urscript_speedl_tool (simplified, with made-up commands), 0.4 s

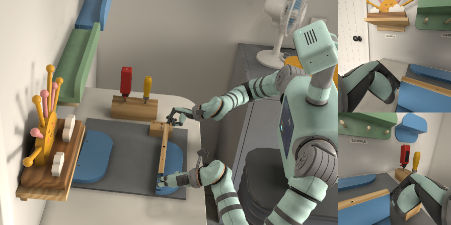R 110 1080 1453, -61 70 -37, -63 -14 77, 0, tips 18 37 67, 15 38 104, 5 37 62. L 87 1084 1157, -55 61 57, 78 12 62, 0, tips 18 -37 67, 15 -36 103, 5 -37 62. Base. Camera 1174, 6 57 82, 99 -11 0

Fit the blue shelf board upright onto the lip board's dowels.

right: speedl(in_tool([0.031, 0.023, -0.053, 0.00, -0.01, 0.00]), a=5)
right: rq_move(255)
right: set_thumb([0.000, 0.000, 0.000])
right: set_index([-0.001, 0.004, 0.002])
right: set_middle([0.000, 0.000, 0.000])
left: speedl(in_tool([0.038, -0.020, -0.050, 0.00, 0.00, 0.00]), a=5)
left: rq_move(255)
left: set_thumb([0.000, 0.000, 0.000])
left: set_index([-0.003, -0.006, 0.004])
left: set_middle([0.000, 0.000, 0.000])
set_base([0.000, 0.000, 0.000])
